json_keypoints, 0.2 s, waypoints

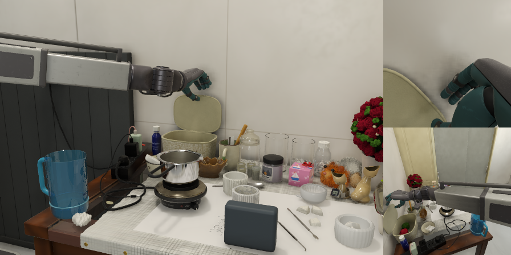R 606 641 240, 27 67 -69, 1 72 69, 32, tips 15 24 122, 21 71 123, 4 71 123, -13 72 120, -28 73 108. Camera 1027 -580 439, -33 91 -24, 94 34 0
{"arm": {"points": [573.1, 561.4, 323.3, 605.7, 622.4, 221.9, 606.1, 660.1, 258.1], "thumb": [14.9, 24.0, 122.1], "index": [21.0, 71.4, 123.2], "middle": [3.9, 71.3, 123.1], "ring": [-12.7, 72.1, 119.5], "little": [-27.9, 72.9, 107.8]}}

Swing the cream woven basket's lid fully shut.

{"arm": {"points": [574.7, 563.6, 315.5, 607.2, 624.9, 214.2, 607.6, 662.0, 250.0], "thumb": [15.1, 23.3, 122.3], "index": [21.1, 71.7, 122.6], "middle": [3.7, 71.5, 122.9], "ring": [-12.0, 71.2, 119.0], "little": [-27.8, 73.4, 108.2]}}
